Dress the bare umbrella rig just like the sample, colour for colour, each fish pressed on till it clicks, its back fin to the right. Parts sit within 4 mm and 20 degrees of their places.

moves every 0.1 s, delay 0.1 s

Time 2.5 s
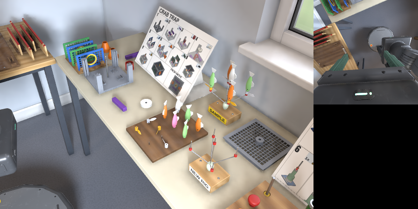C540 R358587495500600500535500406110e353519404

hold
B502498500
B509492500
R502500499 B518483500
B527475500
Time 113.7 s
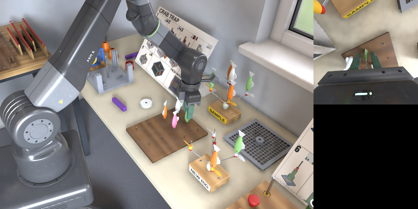C540 R531685457500600500521500402031e479553436

hold
hold
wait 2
R499501499
R499504499
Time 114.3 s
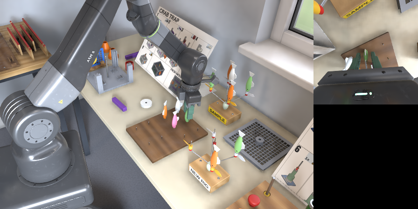C540 R531686457500600500521500402031e480553436

R498506499
R499506499500499500500
R499505499
R500504500
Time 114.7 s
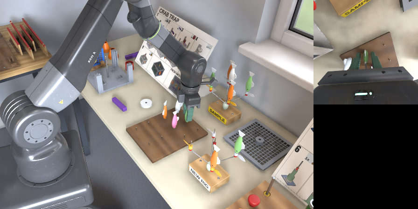C540 R531688457500600499522499403031e481554437

R499503500
hold
R499500499
hold
hold
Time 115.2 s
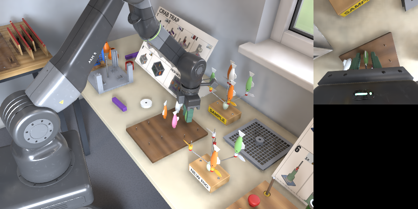C540 R531690457500600499522499403031e481555437

R500499499501500500468
hold
hold
hold
hold
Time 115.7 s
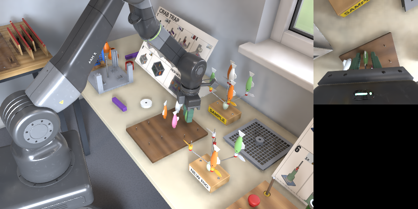C540 R531689457500600500522500403031e481555437

hold
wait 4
R499498499
R499495499
R499492499
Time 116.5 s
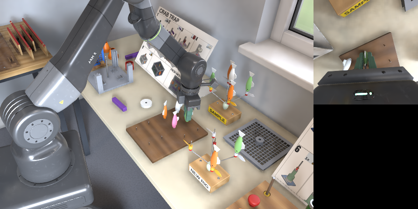C540 R531689457500600500522500403012e481555437

R499491499
R499490499
R499488499
R499486499
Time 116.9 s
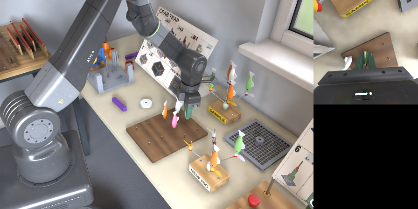C540 R531685457500600500522500403012e480553436

R500486499
R500488499
R500489499
R499486500
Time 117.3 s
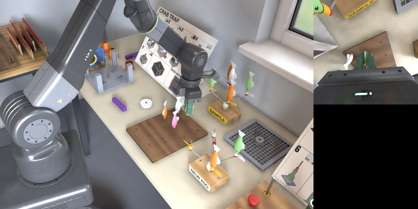C540 R531680457500600500522500403012e477550434

R499481500
R499476499
R500471498
R499467499500501500500
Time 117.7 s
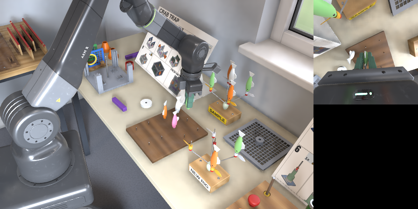C540 R531671457500600500522500403012e474546431

R498466499499504500500
R499466497499510500500
R499468492500515501500
R499475482500518501500
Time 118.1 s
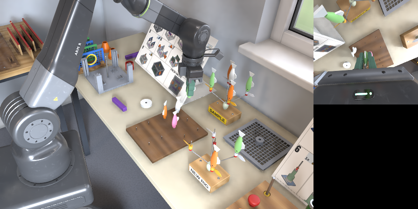C540 R531657456500600500512500401012e468539426

R498483473500518500500
R498488468500518500500
R498490466500518500500
R498492466500518500500
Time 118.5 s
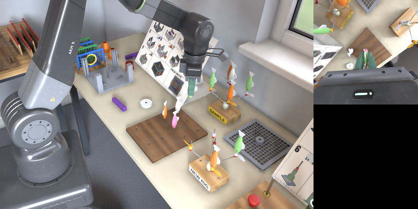C540 R530651446500600500488500401012e464534418

R498493467500518500500
R498492467500518500500
R497492467499518500500
R497492467499518500500
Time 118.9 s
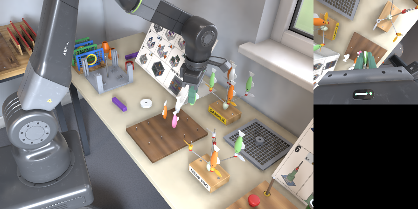C540 R530647430500600501459500409012e461531411

R497494466500518500500
R498495466500518500500
R497496466499518500500
R497497465499518500500
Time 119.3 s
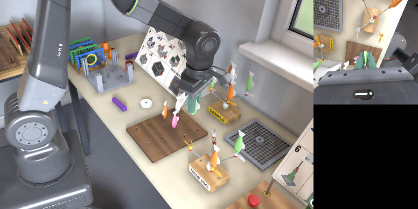C540 R529645416499600500436500423012e459528404

R496498465500517500500
R496501467500514499500
R496503471500509499500
R496509480499505500500
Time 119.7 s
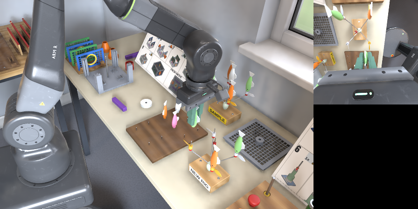C540 R528645401500600500420500440012e457527398

R498513489
R499513496
R499509499
R499504500
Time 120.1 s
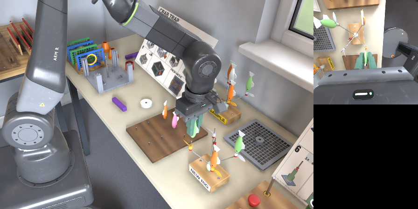C540 R527649397500600500418500442012e460527397

hold
hold
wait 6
R498502501
R498504501
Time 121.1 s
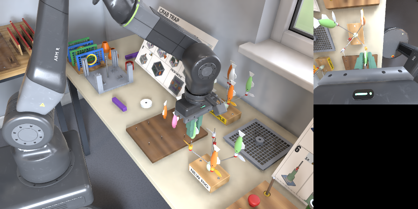C540 R527650397500600500418500442012e460528397

R498505501
R499504501
R499503500
hold
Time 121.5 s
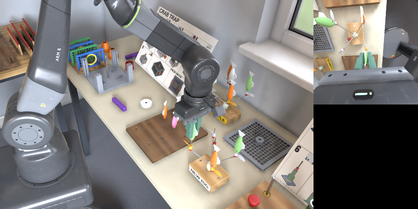C540 R527653398500600500419500442012e461528397

R498500500
hold
R499500500
hold
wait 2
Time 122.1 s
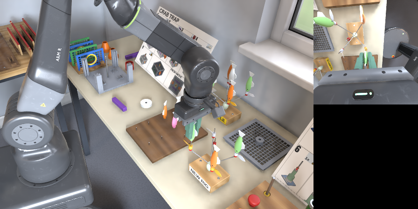C540 R527653398500600500418500442012e462529397

R500500500
R500501500
R499502500
R499502500
R499502500
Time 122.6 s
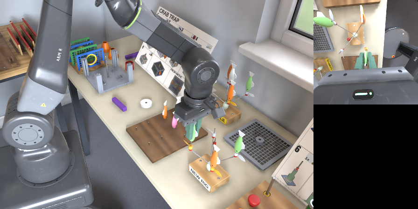C540 R527654398500600500418500442012e462529398

R499502500
R499503500
R499503500
R499503500
